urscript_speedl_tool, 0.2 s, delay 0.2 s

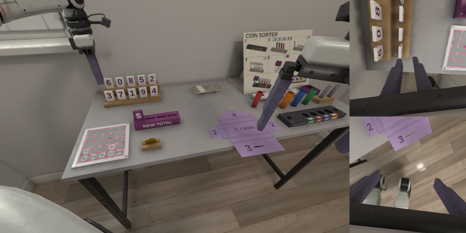R 253 208 190, 0 100 0, 91 0 -41, 128. L -308 255 532, 0 100 0, 41 0 -91, 25. Base. Camera 394, 0 65 76, 100 0 0

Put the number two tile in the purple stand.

speedl(in_tool([0.000, 0.000, 0.000, 0.00, 0.00, 0.00]), a=5) # right
rq_move(0) # right
speedl(in_tool([0.005, 0.001, -0.003, 0.00, 0.00, 0.00]), a=5) # left
rq_move(206) # left
set_base([0.130, -0.002, -0.26])
